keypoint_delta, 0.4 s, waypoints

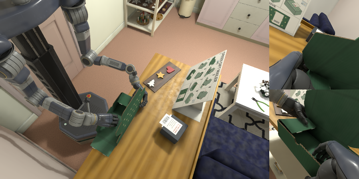R -120 917 370, 17 94 30, 99 -16 -5, 58, tips 15 11 124, 21 83 125, 4 84 125, -12 84 121, -28 87 109. L 56 872 445, -27 42 -87, -96 -19 21, 51, tips 19 7 124, 21 -57 126, 3 -61 125, -13 -76 121, -28 -89 109. Base. Camera 933, 3 84 54, 100 -3 0

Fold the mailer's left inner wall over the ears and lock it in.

R499517500481496507492504507t501499501i500500500m500500500r498487501 L484486502564546497546536533t497499500i500500500m500503499r500500500l500499500 B500500500
